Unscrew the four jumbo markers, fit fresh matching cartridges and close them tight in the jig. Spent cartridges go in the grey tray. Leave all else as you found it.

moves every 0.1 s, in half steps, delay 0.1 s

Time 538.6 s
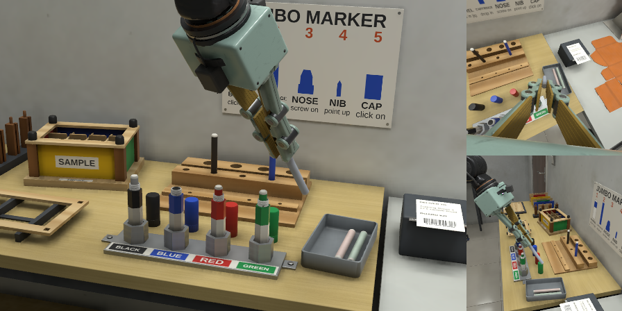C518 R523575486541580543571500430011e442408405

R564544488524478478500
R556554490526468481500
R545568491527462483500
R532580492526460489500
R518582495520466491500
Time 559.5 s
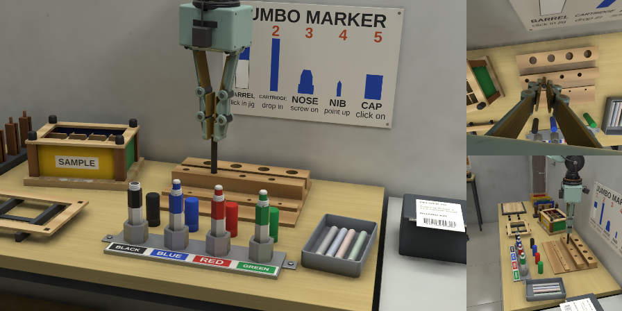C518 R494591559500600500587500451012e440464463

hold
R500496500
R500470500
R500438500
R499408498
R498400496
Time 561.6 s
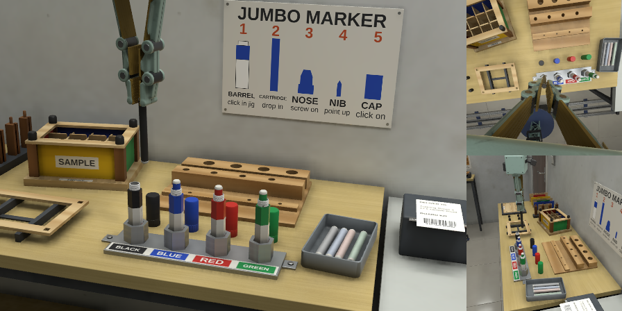C518 R465559502501600502587500450011e417404418

R493528488
R500520500
hold
hold
hold
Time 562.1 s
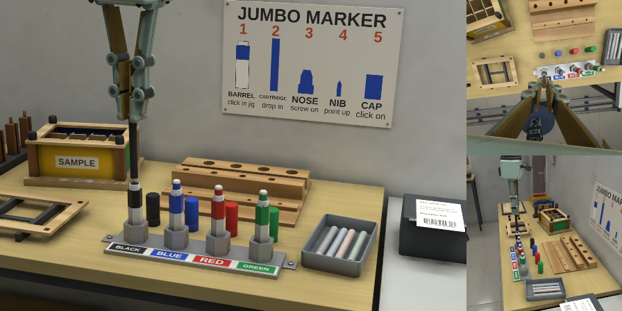C518 R463563498500600499587500450011e417405419

hold
R500504500
R500508500
R500512500
R500514500
R500520500
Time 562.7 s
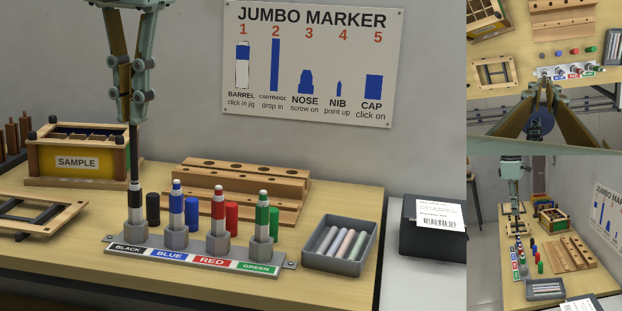C518 R463565498500600500587500450011e417405420

R500530500
R500548500
R500566500
R500574500
R501572497
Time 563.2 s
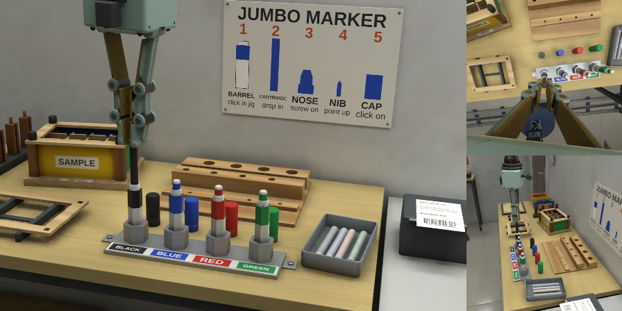C518 R463576498500600499587500450011e420410425

R502556499
R499536498
R500518500
R500510500
hold
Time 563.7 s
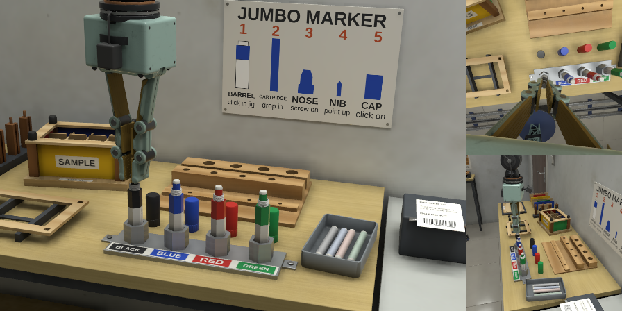C518 R463589498500600500587500450011e424416431

hold
hold
hold
R500500500500500500528
hold
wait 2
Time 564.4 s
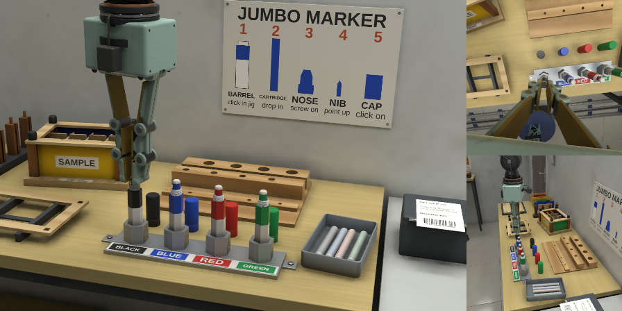C518 R463590498500600500587500450015e424416431

hold
hold
R500488500500492500500
R500470500500474500500
R502458508500458500500
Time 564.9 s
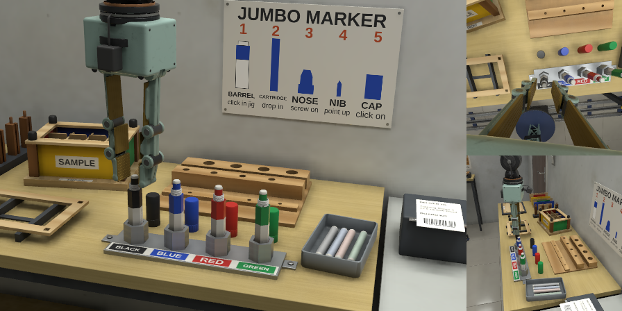C518 R463589498500600500588500452039e424416430

R505462522500450500500
R509476538500444500500
R516492555500438500500
R519508565500434500500
R515522562500430500500
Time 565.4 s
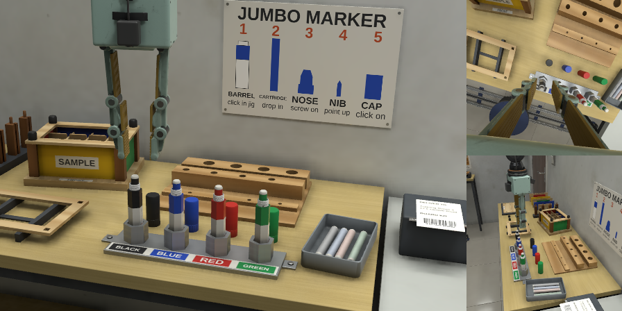C518 R465581505500600500600500499040e423415431

R512536548502428499500
R509550534502428499500
R505560518502434499500
R502562508504440500500
R500552500504452500500
